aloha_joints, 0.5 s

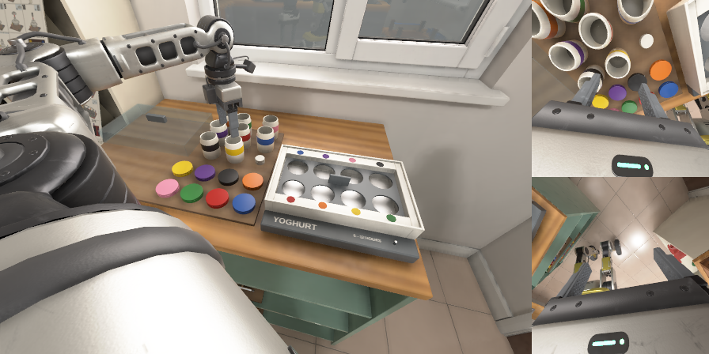R joints 149 70 -120 122 -60 102 -129, 310 -290 285, 0 0 -100, 0 -100 0, 110. L joints 91 86 -87 96 -89 94 -4, 375 489 137, -1 -1 -100, -24 -97 1, 68. Torso joints 391. Base. Head 46 45. Camera 96 58 446, 49 50 -71, 72 -70 0
[1.581, 1.506, -1.513, 1.671, -1.555, 1.643, -0.077, 0.62, 2.607, 1.216, -2.096, 2.138, -1.046, 1.783, -2.255, 1.00, 0.391, 0.000, 0.000, 0.000, 0.797, 0.791]

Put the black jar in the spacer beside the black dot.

[1.541, 1.589, -1.503, 1.520, -1.570, 1.612, -0.123, 0.62, 2.607, 1.215, -2.096, 2.138, -1.046, 1.784, -2.255, 1.00, 0.391, 0.000, 0.000, 0.000, 0.797, 0.791]
